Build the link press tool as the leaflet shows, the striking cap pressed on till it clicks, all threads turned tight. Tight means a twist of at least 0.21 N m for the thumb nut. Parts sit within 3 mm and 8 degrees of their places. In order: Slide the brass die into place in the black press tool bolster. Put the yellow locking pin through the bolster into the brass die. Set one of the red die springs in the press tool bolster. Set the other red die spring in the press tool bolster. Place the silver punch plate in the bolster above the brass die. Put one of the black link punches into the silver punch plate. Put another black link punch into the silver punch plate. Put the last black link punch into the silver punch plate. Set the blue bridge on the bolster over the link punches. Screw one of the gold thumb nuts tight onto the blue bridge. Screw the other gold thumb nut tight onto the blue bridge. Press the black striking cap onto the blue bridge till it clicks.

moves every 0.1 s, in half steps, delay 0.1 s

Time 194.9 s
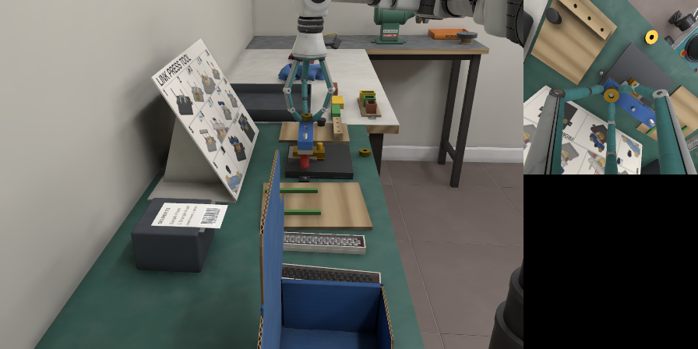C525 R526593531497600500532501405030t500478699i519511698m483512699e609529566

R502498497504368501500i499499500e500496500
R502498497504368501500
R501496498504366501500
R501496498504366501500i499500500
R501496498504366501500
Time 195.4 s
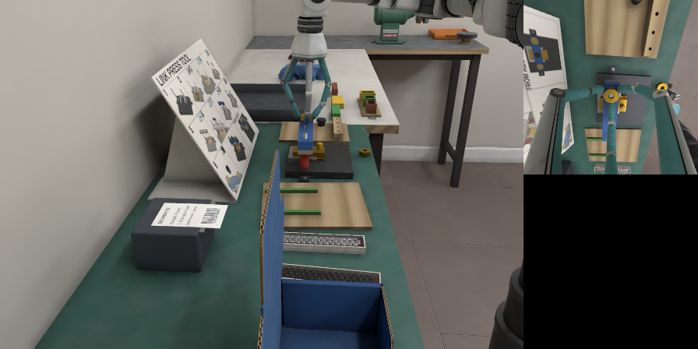C525 R526593531497600500593503464030t500478699i518511698m482512699e609529566

R502498497504368501500
R502498497504368501500
R501498498504368501500e504496501
R501496498504368501500
R501496498504368501500
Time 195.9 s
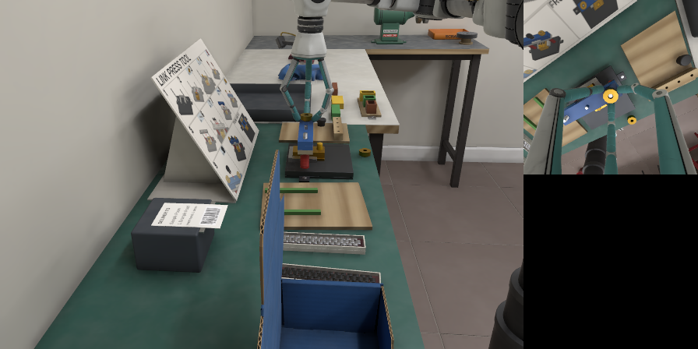C525 R526593531497600500577502564030t500478699i518511698m481512699e609528566

R501496498504368501500
R501498498503366500500
R501496498503366500500
R502498497504366501500
R502498497504368501500e504496501
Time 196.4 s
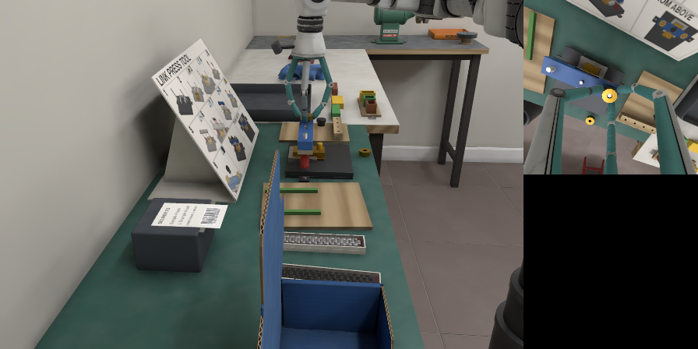C525 R525593531497600500500500600030t500478699i518511698m482512699e609529566

R502496497504368501500
R501496498504368501500
R501498498504368501500
R501498498503374500500
R501496498503410500500
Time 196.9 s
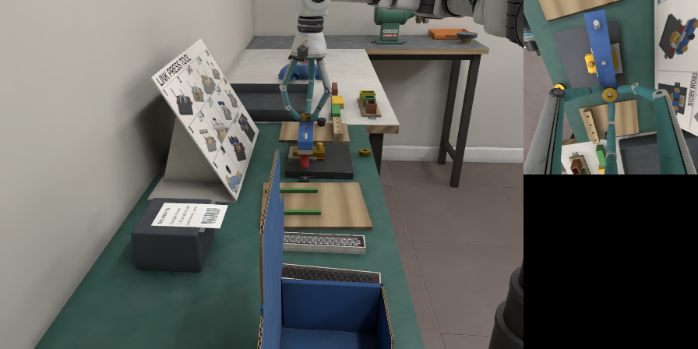C525 R525593531497600500418497557030t500478699i518511698m482512699e609528566

Rt500500499
R501498498500482500500
R502498497
hold
hold
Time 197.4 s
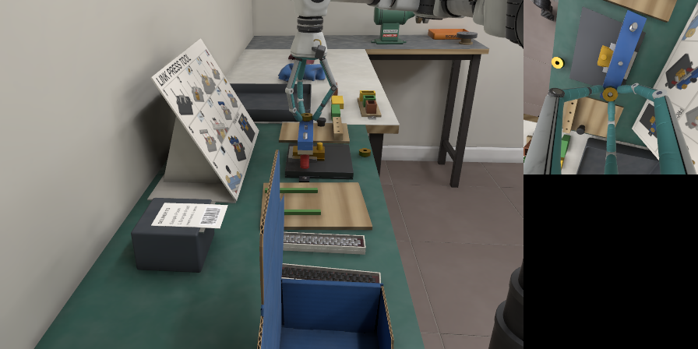C525 R526593531497600499405497530030t500477698i518511698m482512699e609529566

Rt500502501i499498501m502497500
R501496498502502501500t500507501
R501496498502504501500t500502501i498498501m502497501
R501496498500506500500t500499500i499499500m500499500
R501498498500510500500t500509497i486492495m512493496
R501498498500520500500t500521493i474485489m525486489
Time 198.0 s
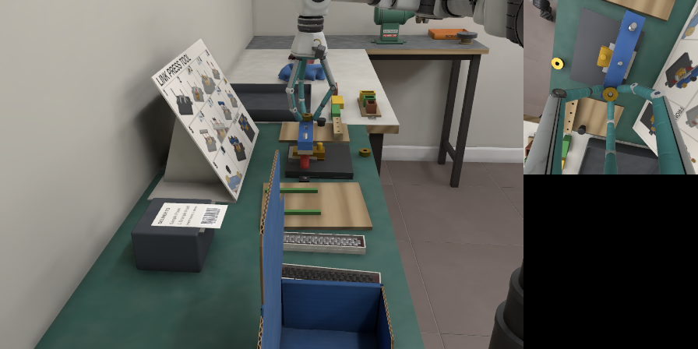C525 R526593531497600500406497533026t500479699i517510699m485509699e609529566

R502498497500554500500t500523491i471484487m527484487
R502498497497594500500m525484488
R501496496496622499500i473483487e500496500
R501496496496634499500t500521493m524484489
R500496497496638499500t500519494i477484490m521485491
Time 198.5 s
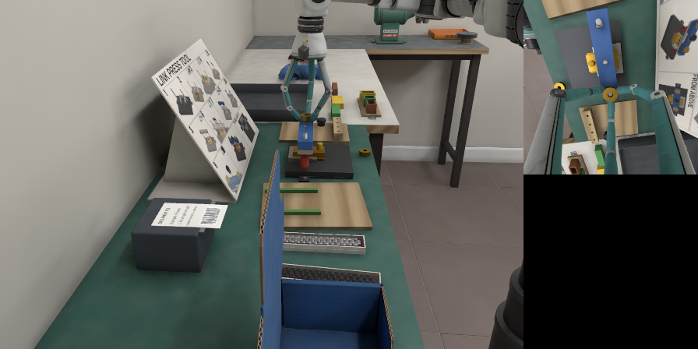C525 R526593531497600500444499583023t500480698i515510698m487508698e609528566

R501496496497638500500t500522493i474483488m524484489
R498496496497638500500t500524491i471481486m528482486
R498496496497638500500t500526490i470480485m529481485
R498496496496640502500
R498496496496640502500i471479485m530481485e503496500
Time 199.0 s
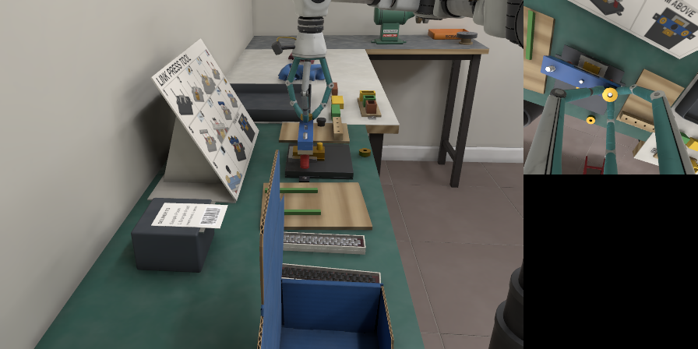C525 R526593531498600500540501591023t500481698i514511698m486508698e609529566

R497496498496640502500
R497496498496640502500t500525491i472478485
R497496498497638500500
R496496499497638500500
R497496500497638500500i472477485
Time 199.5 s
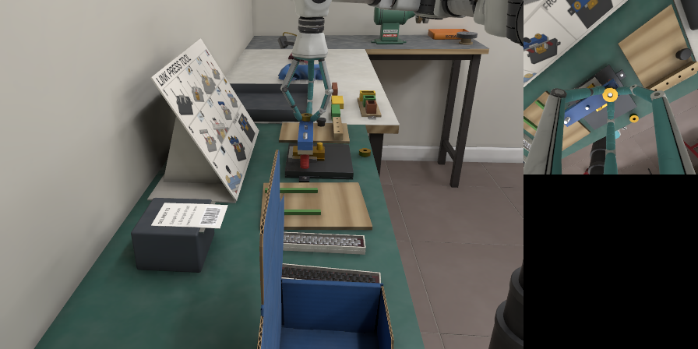C525 R526594531498600500599502514023t500481698i514511698m486508698e609529566

R497496500496640502500
R497496500496640502500e504496501
R499496502496640502500
R499496502497640500500i472476485
R499496502497640500500
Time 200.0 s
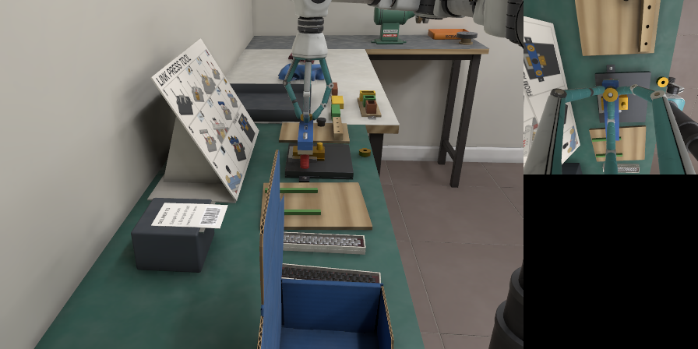C525 R526594530497600499564501423023t500481698i515510698m486509698e609529566

R499496502497640500500
R500496503497640500500
R502496501497640500500m528479486
R503496502497632500500e503496500
R504496501498594499500i467480484m524477486
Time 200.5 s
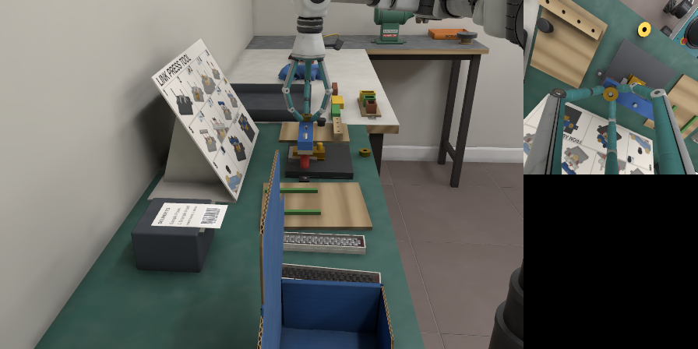C525 R525594531497600500470499405023t500480698i518506698m490512698e609529566

R504496501500552500500i465483484m522474486
Rt500525491i464487485m520471486
Ri464489485m519469486
Ri464490485m518468486
R504496501500500500500i464491485m518467486
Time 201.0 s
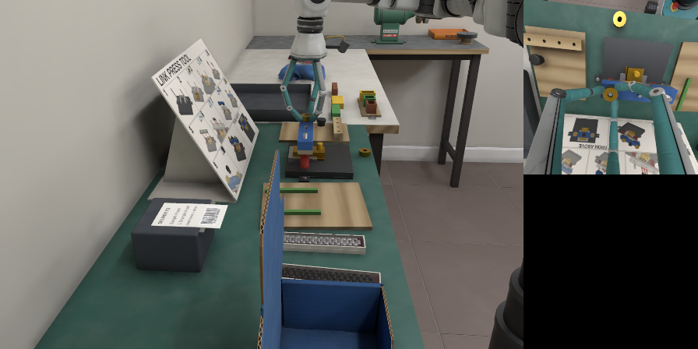C525 R525594531497600500449498414023t500481698i518504698m491513698e609528566

R504496501500516500500i463492485m517466485
R504496501498546499500m517465485
R503496500498556499500i464492486m517464485
R503496500500542500500i464493486m518463485
Ri462493484m523470484
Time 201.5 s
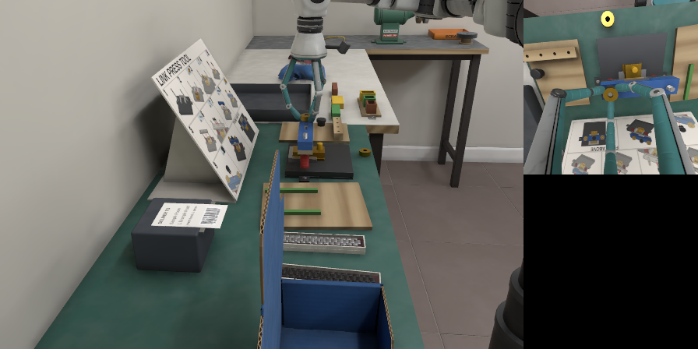C525 R525594531497600500430498428023t500481698i518505698m485507699e609529566

hold
R503498500500504500500
Ri461494484
Rt500518494i473490489m519478489
Rt500506498i490498497m507492497
Rt500499500i501500500m499500500
Rt500499500i500501500
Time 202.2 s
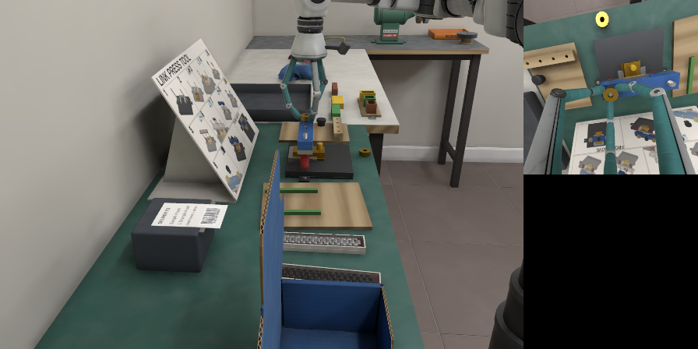C525 R526594531497600500428498430025t500480698i520505699m485509699e609529566

R502496497t500498500i500501500m498499500
Rt500498500i501502500m498500500
Rt500494500i505505500m494503500
Rt500495501i505506500m492505500
Rt500496501i503505500m495504500
Rt500498501
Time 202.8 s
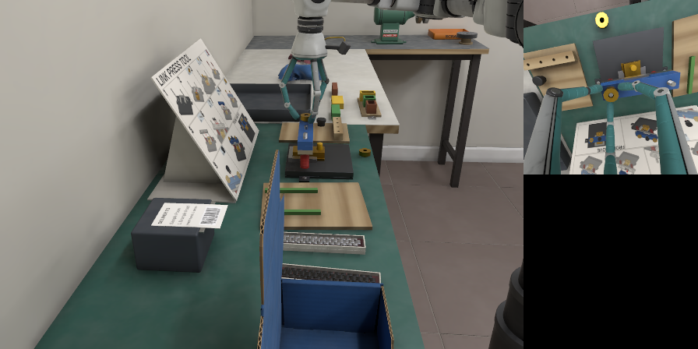C525 R526593531497600500428498431041t500474698i525511699m476513699e609529566

Ri500502501
hold
R502494497
R502478497500498500500t500499500
R505462496500492500500
R512456497500474500500
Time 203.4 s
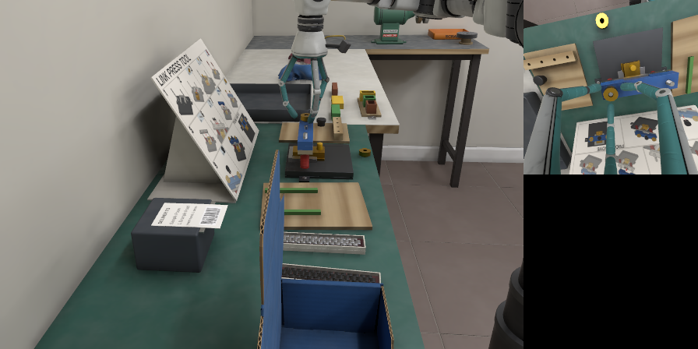C525 R526591531497600500429498430044t500472699i525514700m476514699e609528566

R524464495502452501500
R532482494503432500500
R538496493503420500500
R538504493503416500500
R539508491503414500500
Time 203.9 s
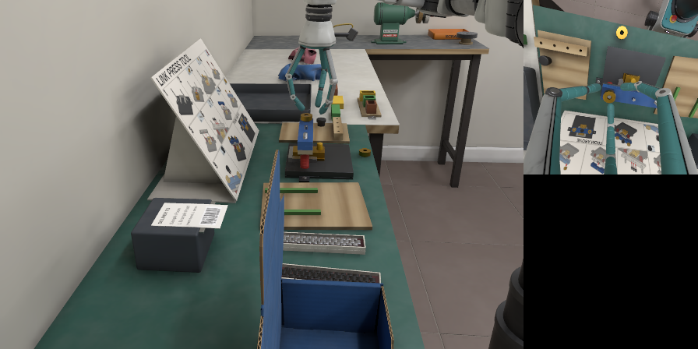C525 R532587530497600500468499405044t500472699i525514700m476514699e614527566

R540508493503412500500
R540510493501410498500
R539508491501410498500
R539510491501412498500
R539508491503412500500
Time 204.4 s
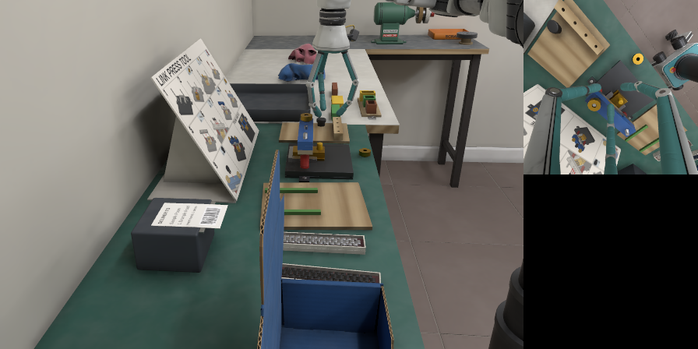C525 R540590529498600500532500405044t500472699i525514700m476514699e621527567

R540508493503412500500
R540508493501412498500
R540508493501412498500
R539508491501412498500
R539508491501410498500
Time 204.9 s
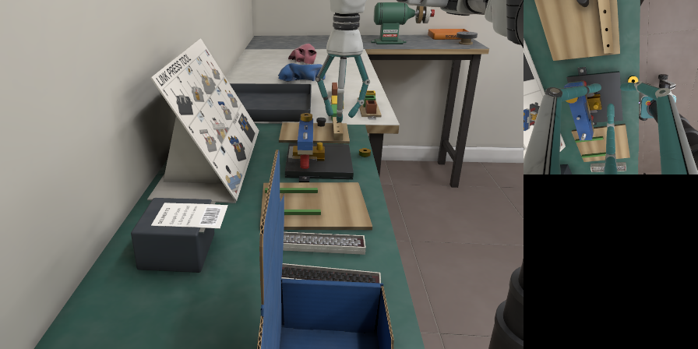C525 R549592528499600500586501449044t500472699i525514700m476514699e628526567

R539510491501410498500
R539510491500410500500
R540508493500412500500e542496497
R540508493500412500500e542498497
R539512491501412498500e541498495
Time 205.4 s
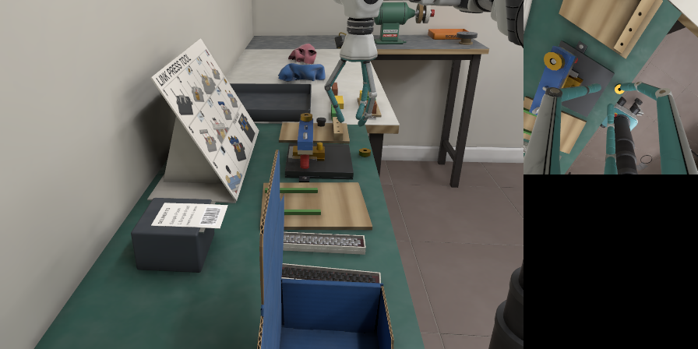C525 R557595527499600500599501512044t500472699i525514700m476514699e636525566

R539518491500414500500e541498495
R535538494500426500500
R526554495500444500500
R516560495500466500500
R508554496
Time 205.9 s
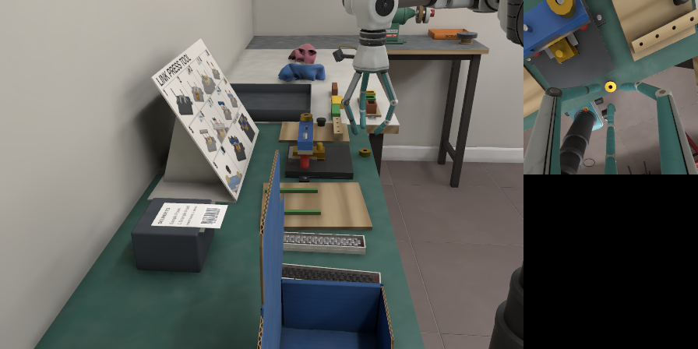C525 R562605526500600500585500553044t500472699i525514700m476514699e642525565

R502534497500494500500
hold
hold
R501500498
hold
hold
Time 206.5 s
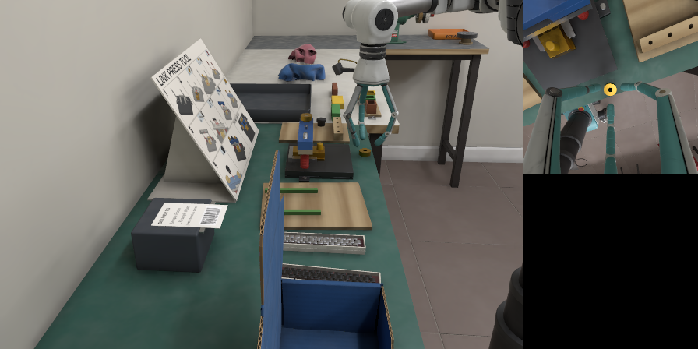C525 R563608526500600500584500554044t500472699i525514700m476514699e641525565

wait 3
R501508496
R501518496
R501526496
R502528497
R502526497
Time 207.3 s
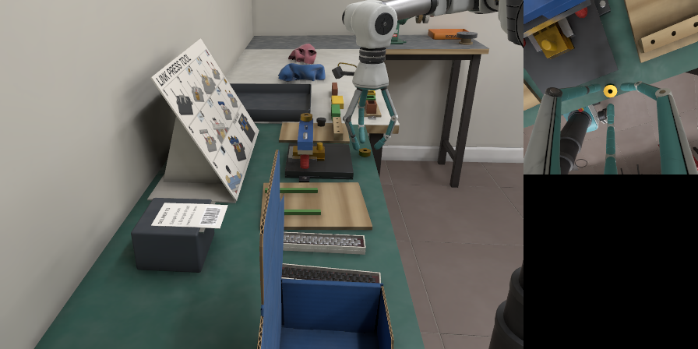C525 R562612525500600500584500554044t500472699i525514700m476514699e641526565

R501522498
R501514498
hold
hold
hold
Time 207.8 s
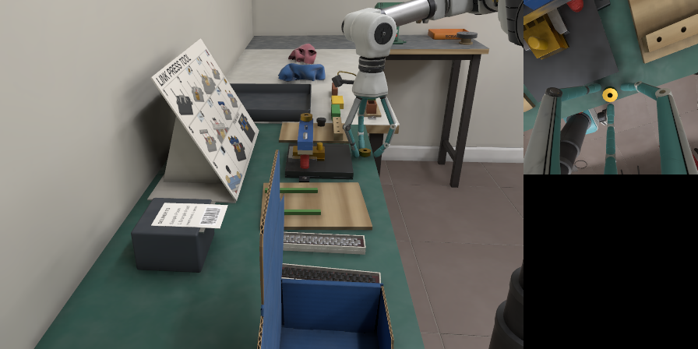C525 R563616525500600500584500554044t500472699i525514700m476514699e640526566

R501498496t500502501i497499500m502499501
Rt500507501i492496500m507496501
Rt500512500i489494500m510494500
R501498498t500503499i497498499m503498499
Rt500508497i490494496m510494496
Rt500515495i481489493m519489493
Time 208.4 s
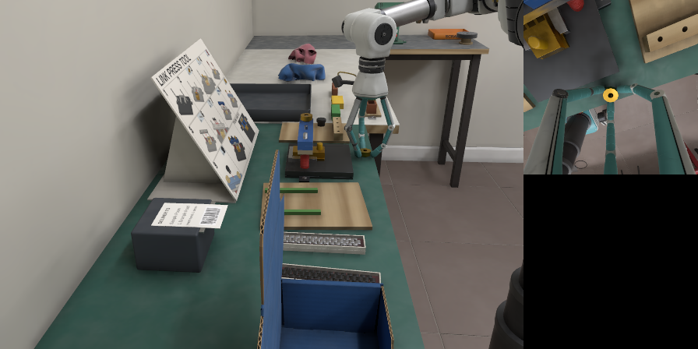C525 R563616525500600500584500554028t500479699i518510699m482510699e640526566

R501494498t500520493i476486490m524487490
R501478496500498500500t500519494i477486491
R496458495500494500500
R487436488500480500500m524487491
R473424480500464500500
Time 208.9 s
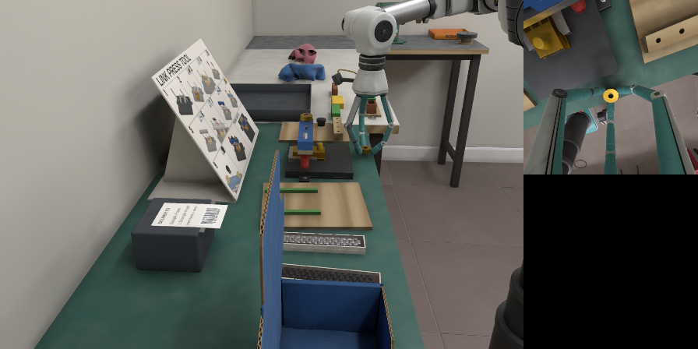C525 R562612525500600500583500556024t500482698i515510699m484509699e640526566

R457428471501442498500
R445440464501426498500
R437450458500418500500
R435456457500414500500
R433456455500414500500
